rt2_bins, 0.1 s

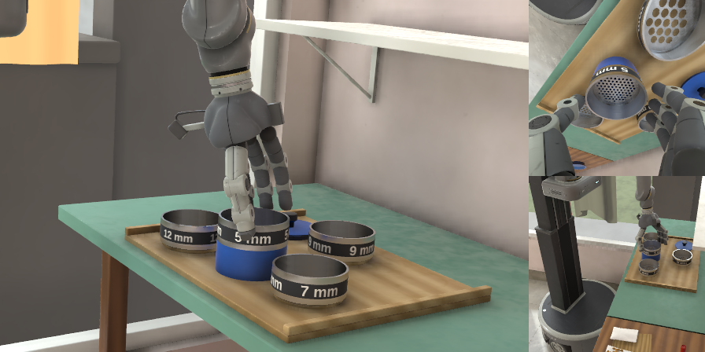R 501 90 100, 23 -10 -97, 50 86 3, 112, tips 0 -69 176, 30 67 178, 0 67 178, -30 67 178. Camera 96 -1085 427, 32 92 -22, 95 -32 7

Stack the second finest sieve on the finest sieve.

0 131 125 133 126 127 121 56 128 128 128 128 128 128 128 128 128 128 128 128
